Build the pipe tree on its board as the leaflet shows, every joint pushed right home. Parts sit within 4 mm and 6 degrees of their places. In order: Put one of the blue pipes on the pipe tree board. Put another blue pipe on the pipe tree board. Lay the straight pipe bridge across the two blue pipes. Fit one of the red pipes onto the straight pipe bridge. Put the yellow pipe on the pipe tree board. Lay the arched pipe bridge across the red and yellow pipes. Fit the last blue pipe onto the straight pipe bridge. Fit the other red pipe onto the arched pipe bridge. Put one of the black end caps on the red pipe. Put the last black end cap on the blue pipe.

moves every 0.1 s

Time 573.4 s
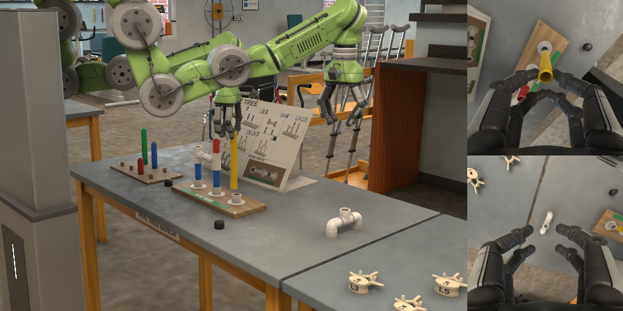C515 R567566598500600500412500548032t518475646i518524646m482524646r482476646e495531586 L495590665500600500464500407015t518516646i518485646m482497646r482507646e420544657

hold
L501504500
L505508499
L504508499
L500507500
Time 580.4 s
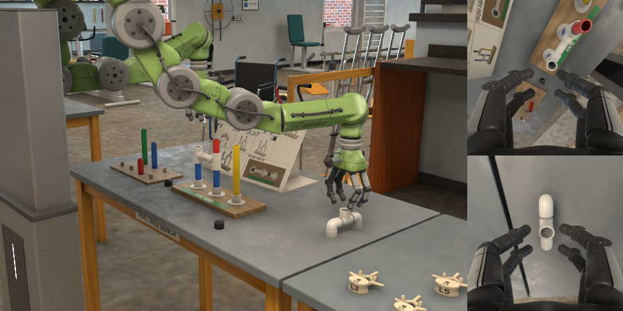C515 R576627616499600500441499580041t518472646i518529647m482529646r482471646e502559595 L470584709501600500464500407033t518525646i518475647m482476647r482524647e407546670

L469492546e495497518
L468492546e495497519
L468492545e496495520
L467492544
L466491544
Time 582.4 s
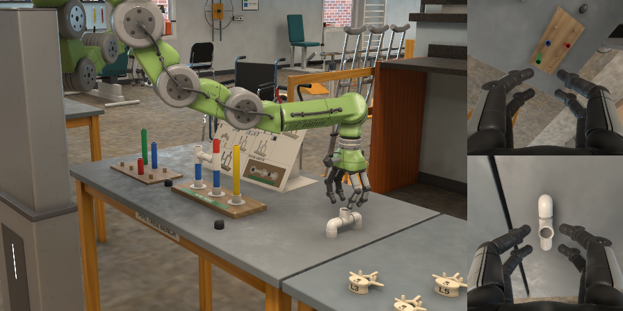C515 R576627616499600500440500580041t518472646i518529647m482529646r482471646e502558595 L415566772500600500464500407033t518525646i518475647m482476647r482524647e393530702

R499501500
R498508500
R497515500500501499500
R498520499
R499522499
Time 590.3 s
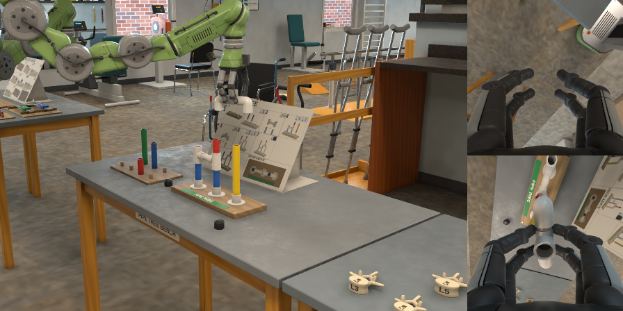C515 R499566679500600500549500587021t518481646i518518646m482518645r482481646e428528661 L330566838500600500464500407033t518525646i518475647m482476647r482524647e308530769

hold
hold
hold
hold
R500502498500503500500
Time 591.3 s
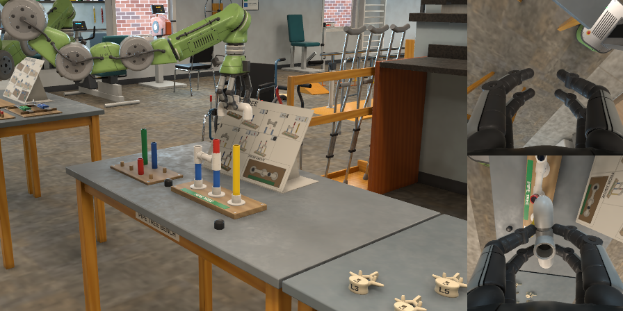C515 R500572679499600500566501575021t518481646i518518646m482518645r482481646e428531661 L330566838500600500464500407033t518525646i518475647m482476647r482524647e308530769

R502512498501512499500
R501510499501510499500
R499508499500507500500
R498505499500505500500
hold
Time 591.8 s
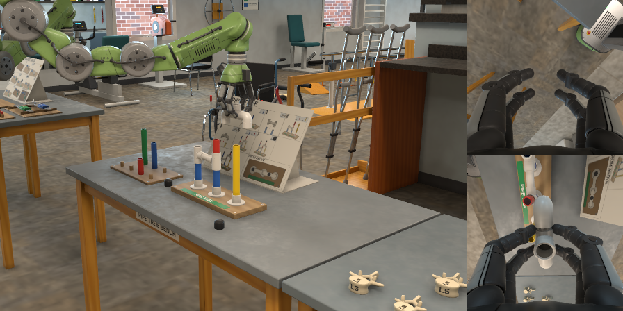C515 R501577679500600500577500563021t518481646i518518646m482518645r482481646e429535661 L330566838500600500464500407033t518525646i518475647m482476647r482524647e308530769

hold
R499499499
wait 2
R498499499
hold
R494501496t500523489i500467483m500469484
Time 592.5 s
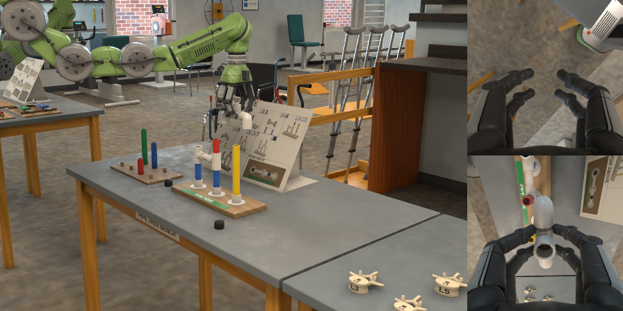C515 R501578679500600500578500563021t518481646i518518646m482518645r482481646e429535661 L330566838500600500464500407033t518525646i518475647m482476647r482524647e308530769

R488506491
R483511487500501500500
R482515486
R485517489
R491517493500501500500
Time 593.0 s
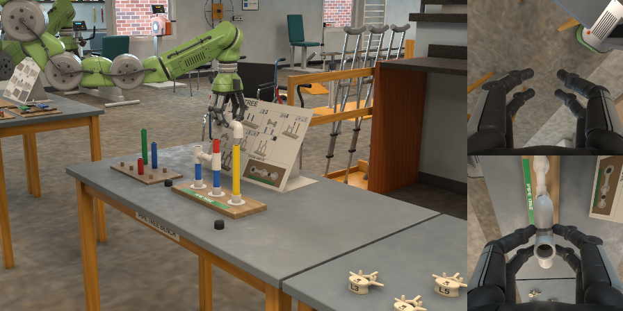C515 R494584673500600501578499562021t518481646i518518646m482518645r482481646e422544657 L330566838500600500464500407033t518525646i518475647m482476647r482524647e308530769

R496514496
R498510499
R498508500
R498509499
R498511499
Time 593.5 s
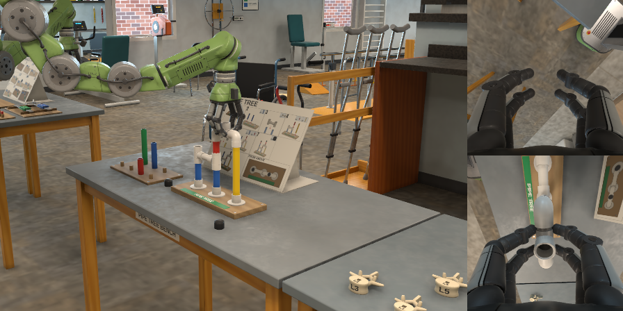C515 R493590673500600501579499562021t518481646i518518646m482518645r482481646e420549657 L330566838500600500464500407033t518525646i518475647m482476647r482524647e308530769

R499513499
R499510499500500500500
hold
hold
hold
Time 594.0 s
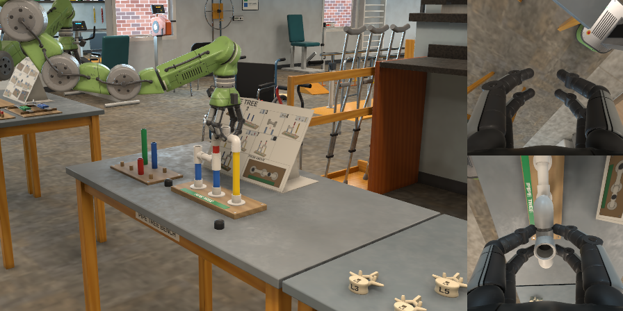C515 R493594672501600501579499562021t518481645i518518646m482519645r482481646e420551657 L329566838500600500464500407033t518525646i518475647m482476647r482524647e308530769

hold
Rt500512496i500482493m500483494r500518493
R498503499t500500501i500499500m500499500r500501500
R498502499t500499500i500501500m500501500r500499500
Rt500499500i500501500m500501500r500499500
R499502499t500498499i500501500m500501500r500499500
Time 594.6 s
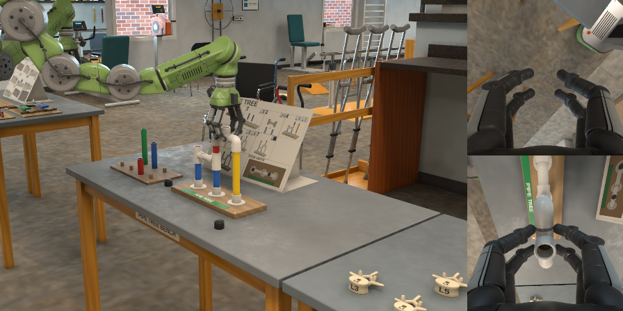C515 R493594673500600501579499562025t518479646i518520647m482521646r482479646e420551657 L330566838500600500464500407033t518525646i518475647m482476647r482524647e308530769

R499501499i500501500m500501500r500499500
R499499499r500499500
R498496499
R498488499
R498479499t500501500
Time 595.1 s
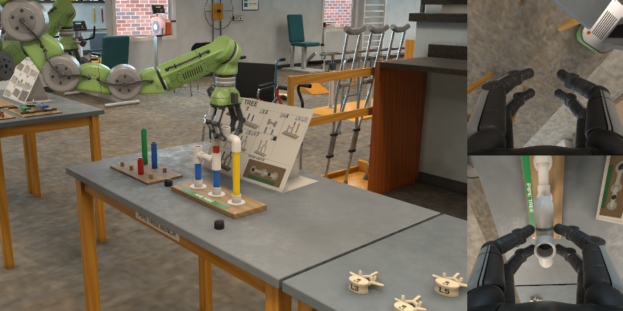C515 R493592672500600501579500562028t518477645i518521647m482522646r482478646e420550657 L330566838500600500464500407033t518525646i518475647m482476647r482524647e308530769

R499473499t500500501i500503500m500502500r500498500
R498470500t500499501
R495470506499498500500t500498501
R489474513499496500500
R480483525500495501500i500501500r500499500
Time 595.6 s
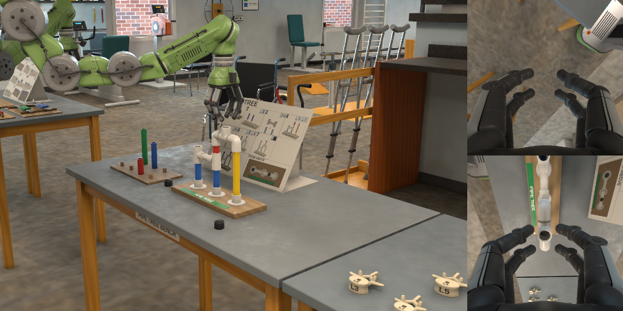C515 R491578675501600500577500564031t518476646i518524647m482524646r482476646e420541659 L330566838500600500464500407033t518525646i518475647m482476647r482524647e308530769

R473493535500494501500m500501500
R469502540500494500500
R468508541500494500500
R468512541500493501500
R469515541500492501500
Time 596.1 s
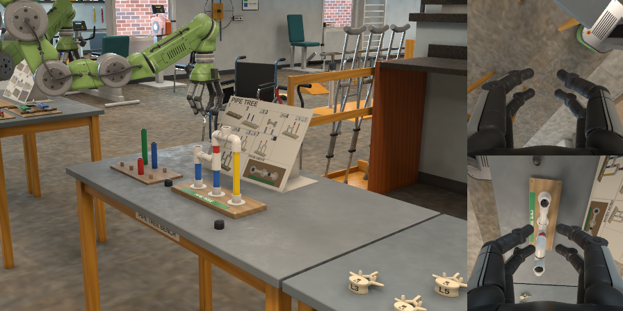C515 R475579697501600500569500573032t518476646i518524647m482524646r482476646e409544667 L330566838500600500464500407033t518525646i518475647m482476647r482524647e308530769

R470519539500493501500
R471521538501495501500
R471521538501497500500
R471520538501498500500
R471520538
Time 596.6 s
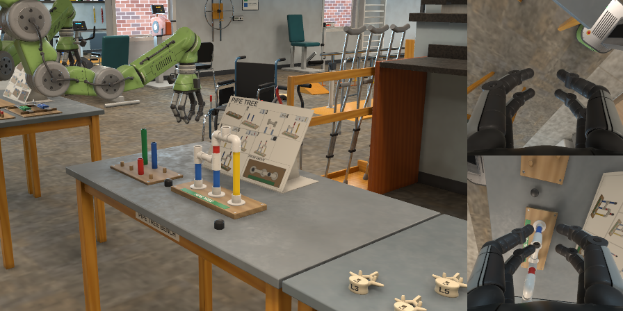C515 R460590719500600500562500578032t518476646i518525647m482524646r482476646e401554676 L330566838500600500464500407033t518525646i518475647m482476647r482524647e308530769

R471520538500499500500
R471520538500499500500
R470521538501499500500
R470521538501499500500
R471520537501499500500
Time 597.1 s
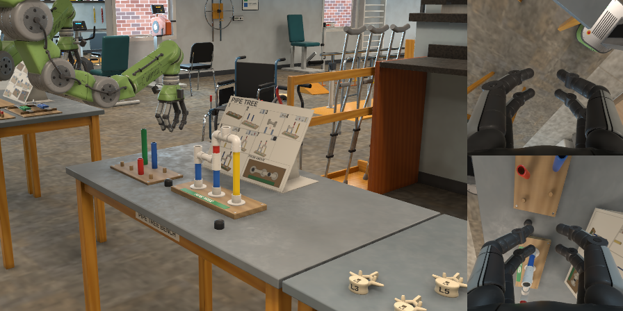C515 R444602741500600499561501579032t518476646i518525647m482524646r482476646e395562686 L330566838500600500464500407033t518525646i518475647m482476647r482524647e308530769

R472520536501499500500
R473521535501499500500
R477518530502499500500
R481515524502499500500
R487512516501499500500
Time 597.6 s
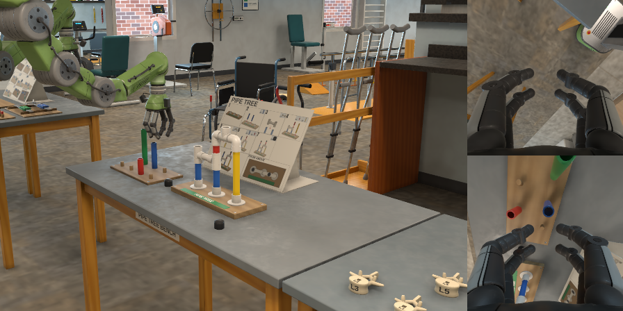C515 R430613759500600499559501580032t518476646i518525647m482524646r482475646e390563695 L330566838500600500464500407033t518525646i518475647m482476647r482524647e308530769

R493509509
R497505502
hold
R500499498
hold
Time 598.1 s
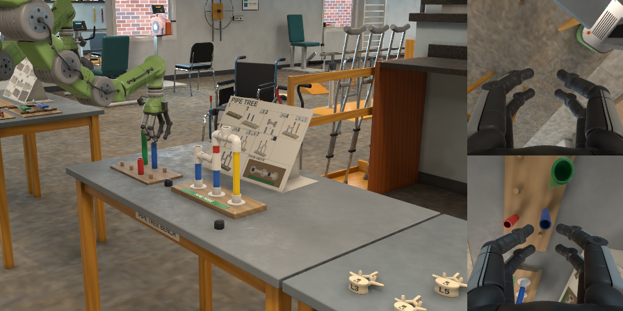C515 R428616762500600499559501581032t518476646i518525647m482524646r482475646e389563696 L330566838500600500464500407033t518525646i518475647m482476647r482524647e308530769

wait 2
R500499498
hold
R501499498
hold
Re499483499
hold
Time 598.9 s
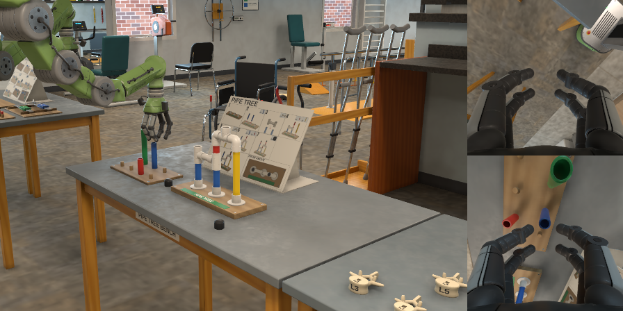C515 R429616762500600500559500581032t518476646i518525647m482524646r482475646e389563697 L330566838500600500464500407033t518525646i518475647m482476647r482524647e308530769

R499504498
R499513498
R499518498
R500516499
R500511499
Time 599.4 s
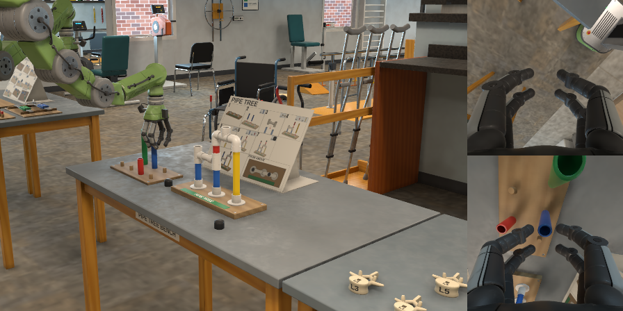C515 R429623762500600499559501581032t518476646i518525647m482524646r482475646e389564696 L330566838500600500464500407033t518525646i518475647m482476647r482524647e308530769

hold
R499500498
hold
hold
R500499498501500500500t500505500i500495500m500496500r500504500
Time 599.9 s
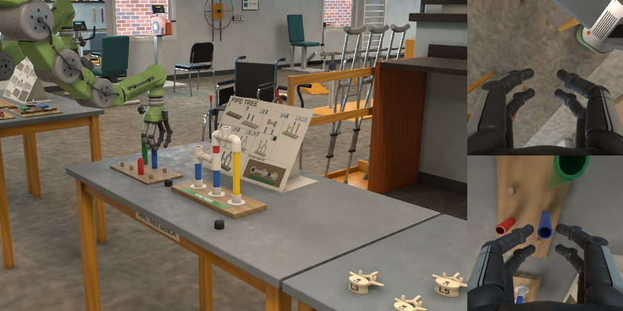C515 R428624762500600500559500581032t518476646i518524647m482524646r482476646e389564696 L330566838500600500464500407033t518525646i518475647m482476647r482524647e308530769

R500499498
Ri500495500r500504500
Rt500505500i500495500m500496500r500504500
Ri500495500m500496500r500504500
Rt500504500i500495500r500504500
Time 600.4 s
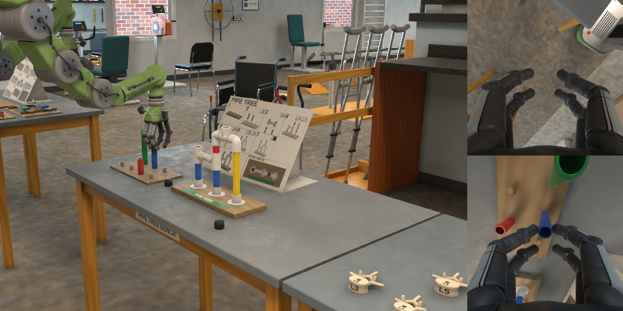C515 R429624762500600500559500581019t518483647i518518647m482518646r482482646e389565696 L330566838500600500464500407033t518525646i518475647m482476647r482524647e308530769

Rt500499500i500500499m500496500r500504500
Rm500496501r500504501
Rr500504501
Rm500496500r500505500
Ri500501501m500494500r500506500
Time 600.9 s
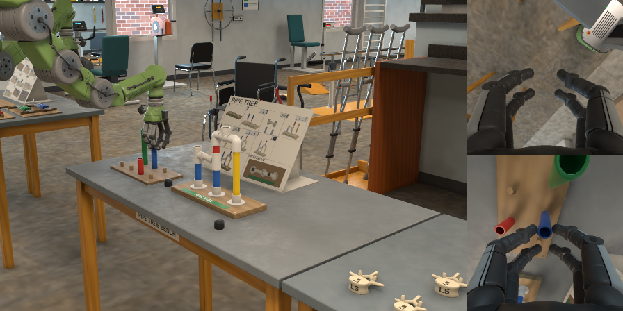C515 R429624762500600500559500581020t518482647i518518646m482514647r482487647e389565696 L330566838500600500464500407033t518525646i518475647m482476647r482524647e308530769

Rm500494500r500506500
Rm500495500r500506500
Rm500494500r500506500
Rt500503499i500494498m500495498r500505498
Rt500510496i500484494m500487493r500513493
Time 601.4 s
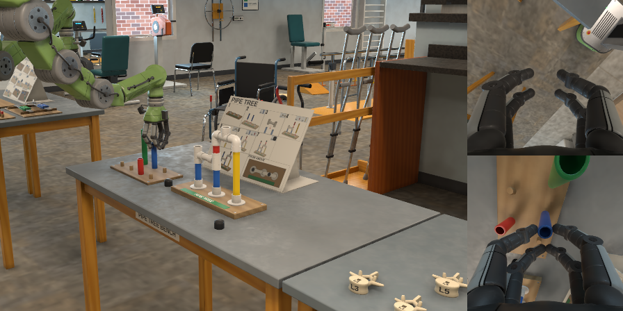C515 R428624762500600500559500581019t518483646i518518646m482507647r482494647e389565696 L330566838500600500464500407033t518525646i518475647m482476647r482524647e308530769

Rt500505500i500495499m500497499r500502499
Rt500504499i500494498m500492497r500508497
Rt500510496i500485494m500484492r500517492
Rt500516492i500476489m500475486r500526485
R500494498
R500485498t500516493i500476489
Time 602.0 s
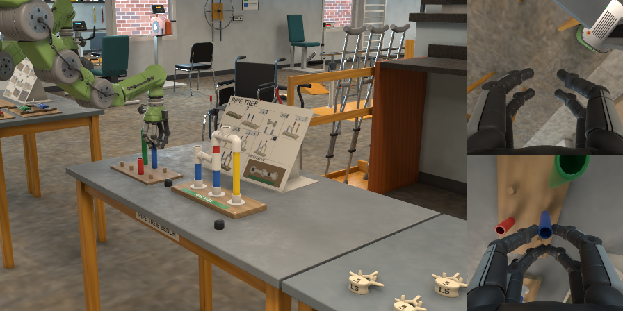C515 R428623762500600500559500581015t518485646i518516646m482506646r482496646e389565696 L330566838500600500464500407033t518525646i518475647m482476647r482524647e308530769

R501475496
R503468493
R508463486
R515461478
R519460472
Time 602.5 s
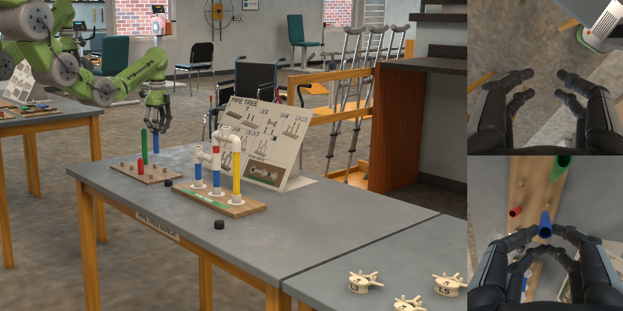C515 R431608758500600501559499581015t518485646i518516646m482506646r482496646e391563694 L330566838500600500464500407033t518525646i518475647m482476647r482524647e308530769

R519460471
R520462470
R523467467499499500500
R526473463
R528480459
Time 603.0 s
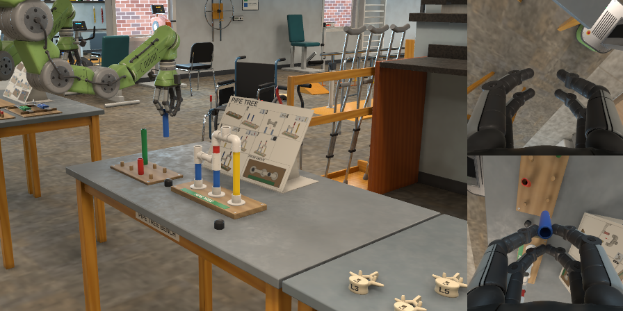C515 R444588741500600501558499581015t518485646i518516646m482506646r482496646e396554686 L330566838500600500464500407033t518525646i518475647m482476647r482524647e308530769

R529485457
R530489457
R531491457
R530493457
R529494458
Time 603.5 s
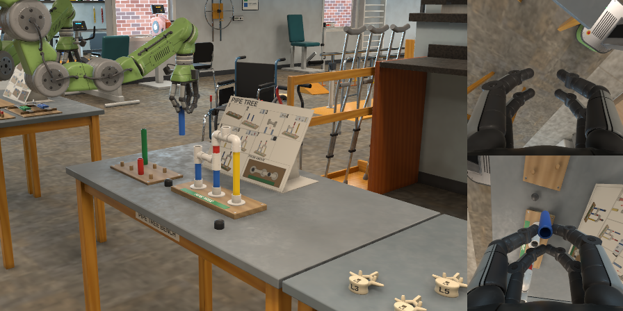C515 R461582718500600501558499581015t518485646i518516646m482506646r482496646e402547675 L330566838500600500464500407033t518525646i518475647m482476647r482524647e308530769

R529496459
R526497462
R522499468
R516501476
R510503484
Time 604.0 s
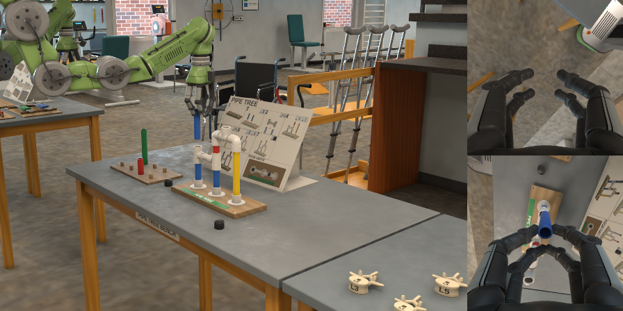C515 R474581700500600501558500581015t518485646i518516646m482506646r482496646e408546668 L330566838500600500464500407033t518525646i518475647m482476647r482524647e308530769

R505503491
R501501496
hold
hold
hold
hold
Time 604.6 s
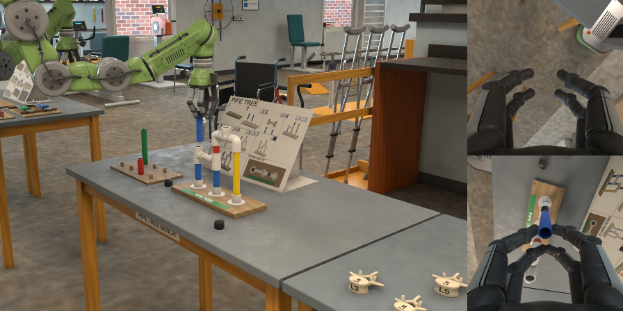C515 R475582698500600500558500581015t518485646i518516646m482506646r482496646e409547667 L330566838500600500464500407033t518525646i518475647m482476647r482524647e308530769

R499499500
hold
hold
hold
R495503501
R493507502
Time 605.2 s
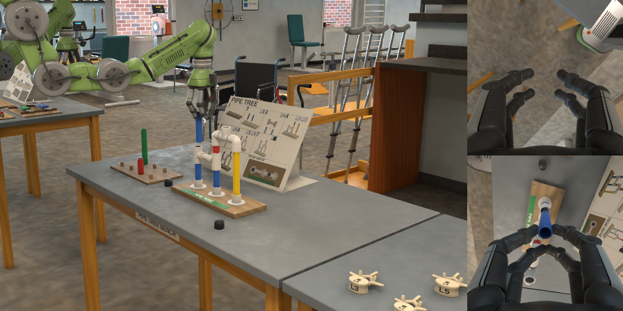C515 R475583698500600500558500581015t518485646i518516646m482506646r482496646e409547667 L330566838500600500464500407033t518525646i518475647m482476647r482524647e308530769

R494508501
R497506500e499503500
R499506499e500501500
R500506499e501502500
R499508498e500504500
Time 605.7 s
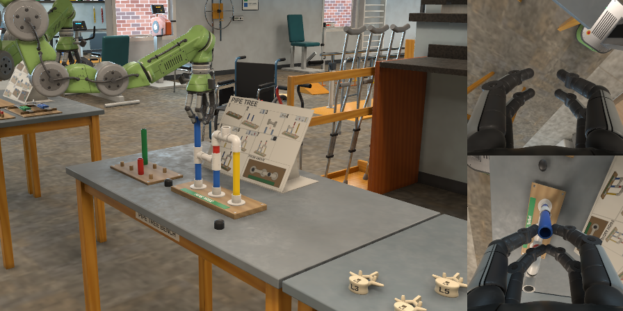C515 R473587699500600500558500581015t518485646i518516646m482506646r482496646e407549667 L330566838500600500464500407033t518525646i518475647m482476647r482524647e308530769

R499510498e500504499
R499511499e499505500
R499510499
R499506499
hold
